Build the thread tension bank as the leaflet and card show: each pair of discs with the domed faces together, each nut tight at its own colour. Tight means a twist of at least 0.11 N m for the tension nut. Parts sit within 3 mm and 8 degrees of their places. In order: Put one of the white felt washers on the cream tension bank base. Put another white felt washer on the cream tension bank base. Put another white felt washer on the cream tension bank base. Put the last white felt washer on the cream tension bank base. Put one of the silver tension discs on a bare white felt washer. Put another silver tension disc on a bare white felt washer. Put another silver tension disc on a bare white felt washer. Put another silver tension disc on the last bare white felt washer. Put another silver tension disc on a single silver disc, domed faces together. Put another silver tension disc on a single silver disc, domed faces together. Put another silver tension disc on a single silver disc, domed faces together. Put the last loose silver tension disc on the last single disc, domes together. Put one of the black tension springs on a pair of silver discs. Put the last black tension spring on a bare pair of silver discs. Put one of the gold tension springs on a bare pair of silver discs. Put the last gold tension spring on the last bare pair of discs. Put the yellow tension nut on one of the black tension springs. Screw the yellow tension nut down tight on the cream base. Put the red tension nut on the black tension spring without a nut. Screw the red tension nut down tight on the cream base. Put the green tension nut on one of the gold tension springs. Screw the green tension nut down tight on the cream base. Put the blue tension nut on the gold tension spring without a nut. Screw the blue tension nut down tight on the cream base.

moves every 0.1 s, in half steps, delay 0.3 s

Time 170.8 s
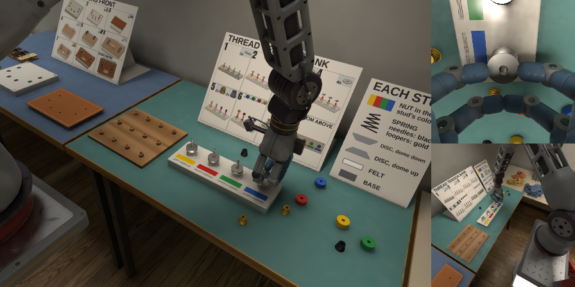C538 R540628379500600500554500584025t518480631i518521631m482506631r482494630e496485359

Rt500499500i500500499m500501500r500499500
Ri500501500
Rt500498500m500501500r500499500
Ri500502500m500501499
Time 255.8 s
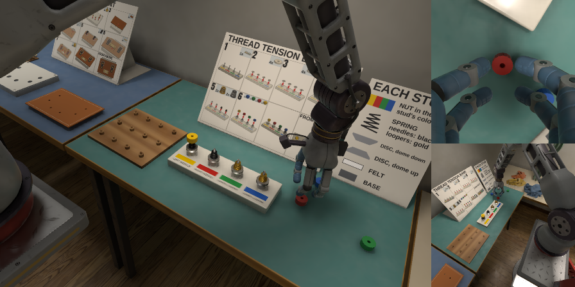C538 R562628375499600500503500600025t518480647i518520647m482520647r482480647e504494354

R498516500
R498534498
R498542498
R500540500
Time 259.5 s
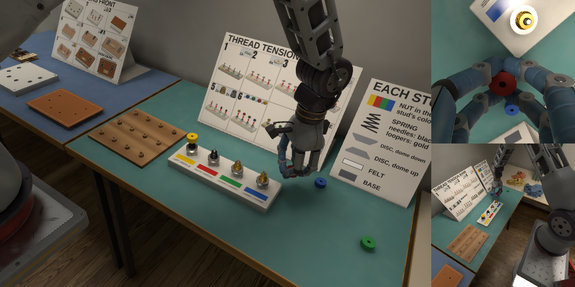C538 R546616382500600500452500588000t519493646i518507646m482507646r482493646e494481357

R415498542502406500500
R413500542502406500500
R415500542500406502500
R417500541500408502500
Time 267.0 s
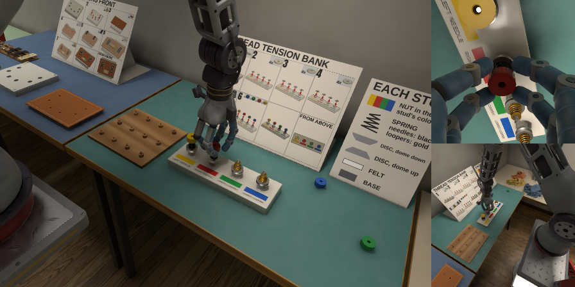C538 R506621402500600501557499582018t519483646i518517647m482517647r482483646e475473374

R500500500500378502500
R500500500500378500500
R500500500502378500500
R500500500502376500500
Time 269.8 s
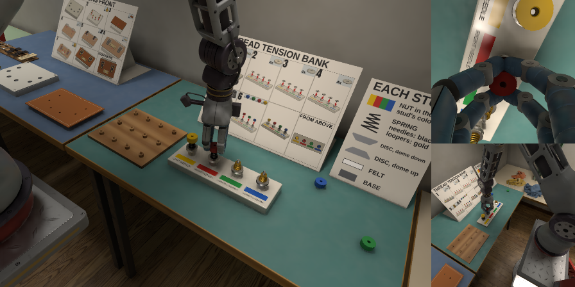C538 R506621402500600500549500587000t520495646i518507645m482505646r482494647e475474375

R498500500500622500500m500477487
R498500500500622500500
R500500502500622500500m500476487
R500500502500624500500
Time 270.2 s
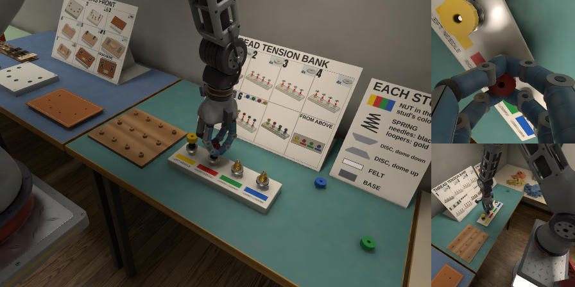C538 R507621402500600500596500528000t520499644i518506645m482505646r482494647e475474375

R500500502500624500500
R500500502500622498500
R500500502498622498500
R500500504498622500500
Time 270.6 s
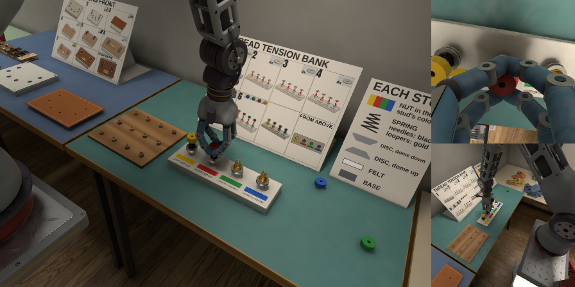C538 R506621402500600500582500442000t520500644i518506645m482505646r482494647e476474375

R500500504500624500500m500477487
R502500502500624498500t499503497i500488493m500484491r500516491
R502500502500614498500t499492501i500500498m500499497r500501497
R502500502500572498500t499484503i500510501m500510500r500490500
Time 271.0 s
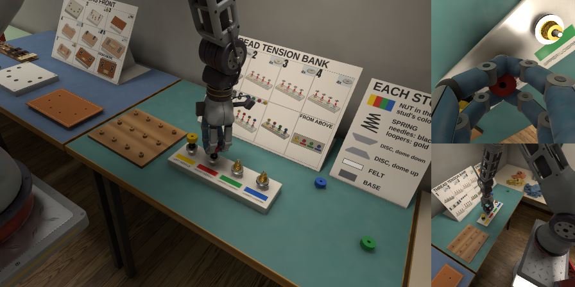C538 R506621402499600500495500400000t520500644i518506645m482506646r482495647e475474375

R502498502500528498500t499483504i500512503m500512501r500488501
R502498502t498484503i500512502m500512501r500487501
Rt499494501i500509502m500509501r500493501
R500500500500492500500t499500500i500502500m500502500r500499500
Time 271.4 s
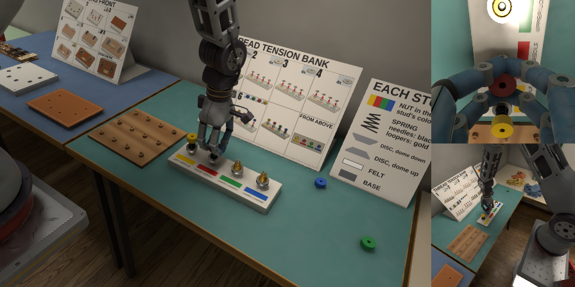C538 R506622402500600500444500417004t520490645i518510645m482510645r482490646e475474375

R500500500500450502500i500499500m500499500
R500500500500406502500t500502500m500497500
R500500500500382500500i500498500m500498500
R500500500502378500500
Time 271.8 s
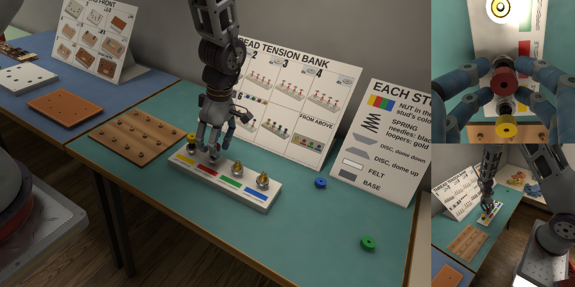C538 R506621402500600500449500414022t518481647i518520647m482519647r482482647e475474375

R500500500502378500500
R500500500500378500500
R498500500500376500500
R500500500502378500500
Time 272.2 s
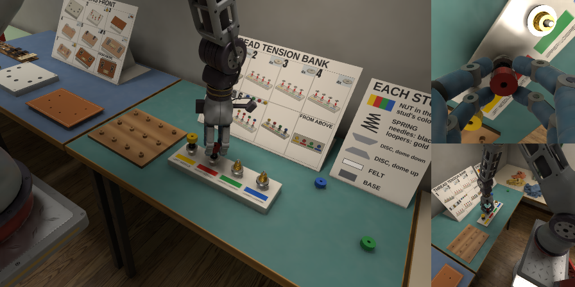C538 R506621402500600500540500409019t518483647i518517647m482517647r482482647e475474375

R500500500502378500500
R500500500500378500500
R500500500500378500500
R500500500500378502500
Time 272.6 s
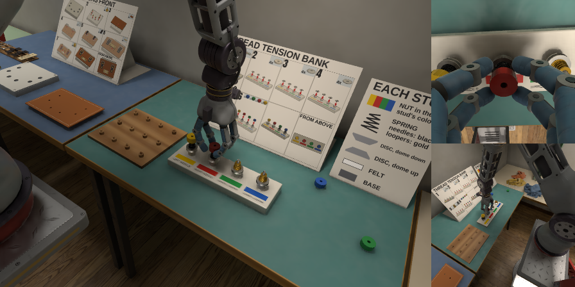C538 R506621402500600500597500474019t518483647i518517647m482517647r482483647e475473375

R500500500500376502500
R500500500502376500500
R500500500502378500500
R500500500500378500500
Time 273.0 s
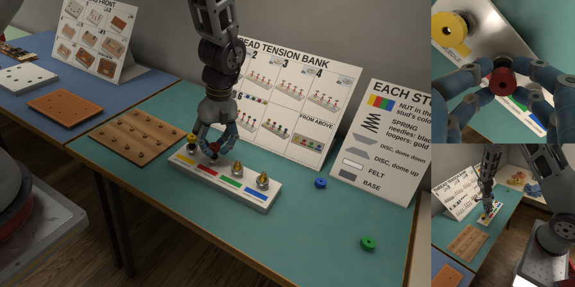C538 R506621402500600500581500559019t518483647i518517647m482517647r482483647e475474375

R500500500500378500500
R500498500500378500500
R500500500500378500500
R500500500500376502500
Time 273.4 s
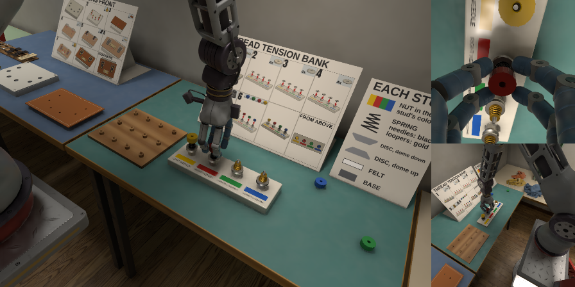C538 R506621402500600500505500600019t518483647i518517647m482517647r482483647e475473375

R500500500500376502500
R502500500502378500500
R500500500502378500500
R500500500500378500500t500502500i500498500m500498500r500502500
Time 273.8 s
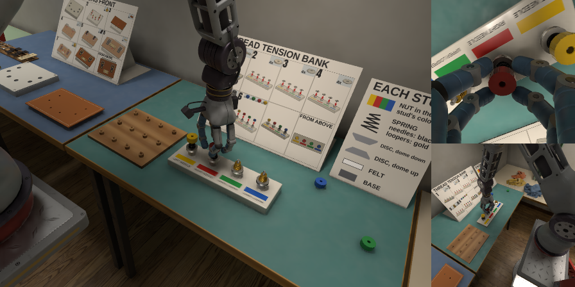C538 R506621402500600500425500566019t518483647i518517647m482517647r482483647e475474375

R500500500500378500500t500505500i500494500m500495500r500505500
R500500500500386500500t500505500r500505500
R500500500500426500500t500505500i500494500m500495500r500505500
Rt500505500i500494500m500495500r500505500
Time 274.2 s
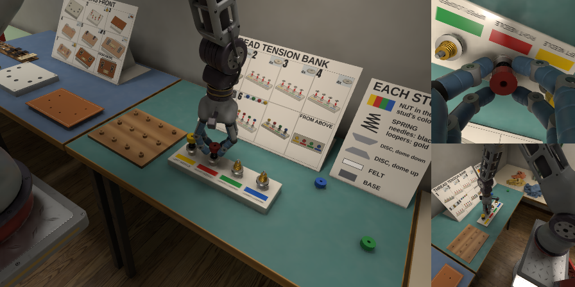C538 R506621402500600500400500494017t518484647i518516647m482516647r482483647e475474375

Rt500505500i500499499m500495500r500505500
R500500500502500500500t500506500m500494500r500506500
Rt500506500m500494500r500501500
Rt500505497i500492497m500494497r500506497
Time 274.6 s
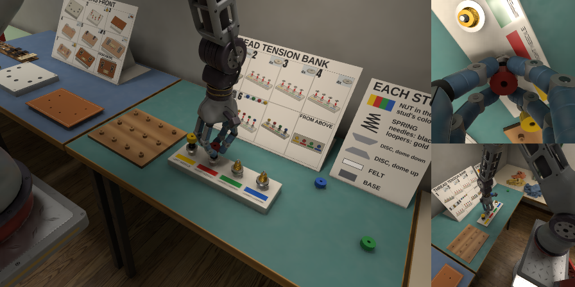C538 R506621402500600499412500453006t518490647i518511648m482511647r482489647e475474375

R500500500498508500500t500509495i500484494m500487493r500513494
R500502500498550500500t500513493i500478491m500481490r500519491
R500500500500594500500i500481492
R500500500500618500500t499512494i500481492m500482491r500517492
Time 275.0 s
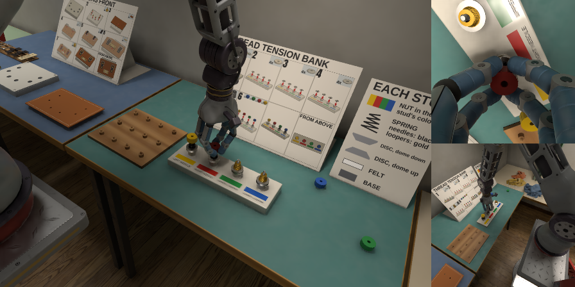C538 R506621402500600500412500453002t519493647i518511646m482508647r482492647e475474375

R500500500500622500500t499513493i500480490m500480490r500519490
R500500500498624500500t499515493i500478489m500478489r500521489
R502500500498624500500t499516492i500477488m500477488r500522488
R502500500500622500500t499515492
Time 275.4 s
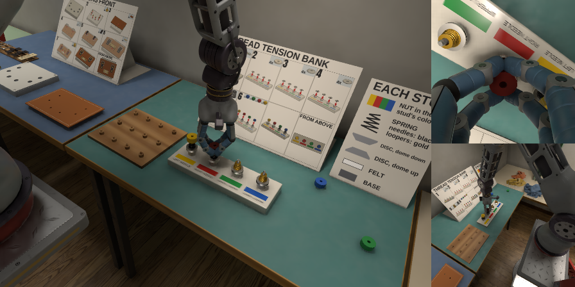C538 R506621402500600500402500518000t520495646i518507646m482507646r482494646e475474375

R500500500500622498500
R500500500498622500500
R500500500498624500500
R500500500500624500500
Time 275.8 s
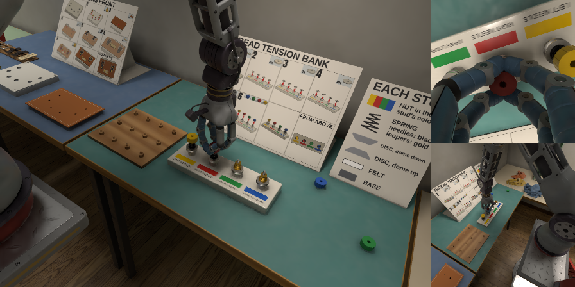C538 R506621402500600500463500593000t520496646i518507646m482506646r482494646e475474375

R500500500500622500500
R500500500500622500500
R500500500498624500500
R500500500498624500500
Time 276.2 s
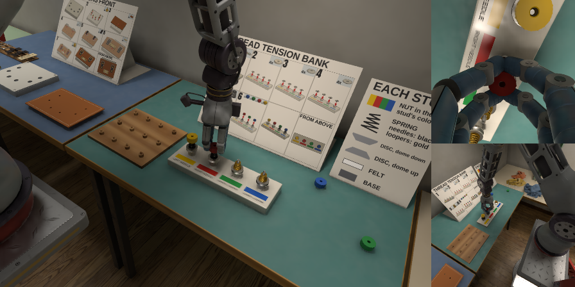C538 R506621402500600500539500592000t520496646i518507646m482506646r482494646e475474375

R500500500498622500500
R500500502500622498500
R500500502500622498500
R500500502500624500500
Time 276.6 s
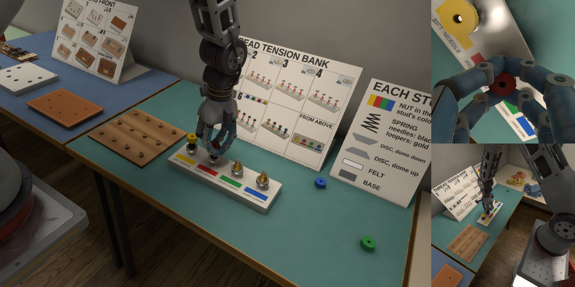C538 R506621402500600500596500527000t520496646i518507646m482506646r482494646e475474375

R500500502498624500500
R500500502498622500500
R500500502500622500500
R500500502500624500500
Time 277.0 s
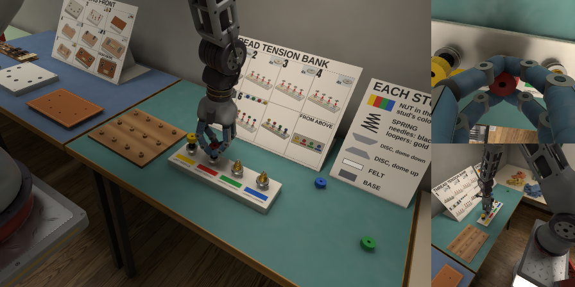C538 R506622402500600500574500433000t520496646i518507646m482506646r482494646e475474375

R502500502498624500500i500478488
R502500502498622500500t499508495i500485492m500485492r500514492
R502500502498614498500t499496499i500499498m500500498r500500498
R502500502500574498500t499488501i500509500m500510500r500490500
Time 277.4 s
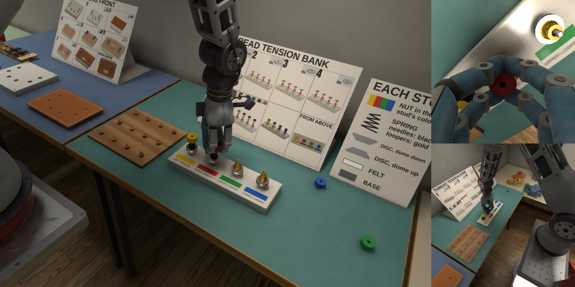C538 R506622402500600500495500400000t520496646i518507646m482506646r482494646e475474375

Rt499488501i500511501m500511500r500489501
Rt499489502i500511502m500512501r500488502
Rt499496501m500508501r500493501
R500500500500492500500i500502500m500502500r500498500
